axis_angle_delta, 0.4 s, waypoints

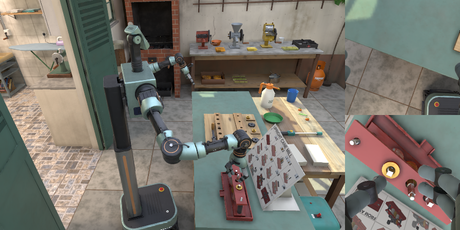R 429 -586 195, -1 -1 -100, -43 90 -1, 38, tips 0 -28 145, 12 27 147, -12 27 146. L 542 488 253, 44 0 -90, 0 -100 0, 126, tips 0 75 145, 12 -74 147, -12 -74 147. Base. Camera -55 -1325 1100, 19 82 -53, 97 -25 -4

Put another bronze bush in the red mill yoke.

right position: -1.3 1.2 0.3; rotation: 0.09 -0.09 -0.99 8.6; gripper: 3.9; thumb: 0.0 0.0 0.1; index: 0.0 0.0 0.0; middle: 0.0 0.0 0.0
left position: 0.0 0.0 0.0
base: 0.0 0.1 0.0
